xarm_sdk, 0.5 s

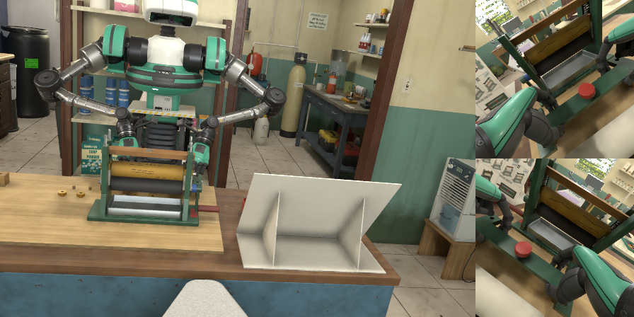R 414 -51 83, 1 20 -98, 99 14 4, 30, tips 15 24 124, 24 70 126, 6 68 125, -10 43 56, -22 41 51. L 413 121 83, 0 -21 -98, -99 13 -3, 30, tips 15 -24 124, 23 -70 125, 7 -68 125, -10 -43 56, -22 -42 51. Base. Camera 1789 88 630, -94 14 -31, 11 99 12
right.set_servo_cartesian([414.3, -50.6, 82.6, 177.9, -11.4, 98.4])
right.set_gripper_position(269)
right.move_thumb(15.4, 23.9, 124.3)
right.move_index(24.2, 70.4, 125.6)
right.move_middle(5.7, 68.2, 124.9)
right.move_ring(-9.7, 43.2, 55.7)
right.move_little(-21.9, 41.4, 51.2)
left.set_servo_cartesian([413.1, 120.8, 83.1, -178.2, -12.0, -97.9])
left.set_gripper_position(267)
left.move_thumb(15.4, -24.0, 124.0)
left.move_index(23.0, -70.2, 125.3)
left.move_middle(7.1, -68.1, 124.9)
left.move_ring(-9.9, -42.8, 55.7)
left.move_little(-22.3, -42.1, 50.7)
base.move(0.0, 0.0, 0.0)

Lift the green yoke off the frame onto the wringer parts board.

right.set_servo_cartesian([413.1, -50.5, 54.1, 177.8, -11.4, 98.6])
right.set_gripper_position(151)
right.move_thumb(15.4, 27.3, 123.3)
right.move_index(23.6, 68.4, 125.1)
right.move_middle(5.8, 66.6, 124.4)
right.move_ring(-9.8, 42.8, 55.7)
right.move_little(-21.3, 40.6, 51.9)
left.set_servo_cartesian([412.5, 120.9, 55.4, -178.0, -12.0, -98.0])
left.set_gripper_position(150)
left.move_thumb(15.3, -28.5, 123.0)
left.move_index(23.1, -68.2, 124.8)
left.move_middle(7.0, -66.7, 124.4)
left.move_ring(-10.0, -42.2, 55.8)
left.move_little(-22.0, -42.2, 50.7)
